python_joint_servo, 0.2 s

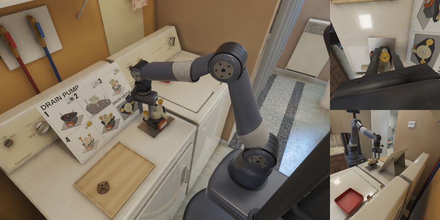R joints -14 36 70 0 74 83, 552 121 119, 0 0 -100, 94 35 0, 38. Torso joints 511. Camera 42 553 757, 49 -54 -69, -75 -67 0
arm.servo_j([-0.241, 0.632, 1.218, -0.003, 1.289, 1.453])
arm.gripper.move(0.038)
torso.move(0.511)

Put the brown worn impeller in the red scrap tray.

arm.servo_j([-0.242, 0.628, 1.212, -0.003, 1.300, 1.454])
